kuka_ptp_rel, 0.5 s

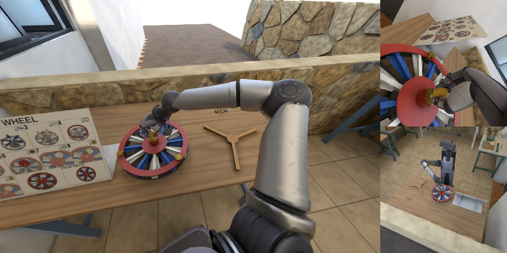R joints 133 41 47 106 -54 -33 -16, 507 -39 134, 8 2 -100, 52 85 6, 14, tips 12 24 104, 20 50 105, 2 51 106, -9 37 47. Torso joints 686. Base. Head -26 46. Camera 124 -36 540, 63 -30 -72, -43 -90 0

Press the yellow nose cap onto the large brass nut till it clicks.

PTP_REL {A1 -0.38, A2 -0.28, A3 -1.39, A4 1.01, A5 -1.43, A6 2.48, A7 0.66}
GRIP(0.0)
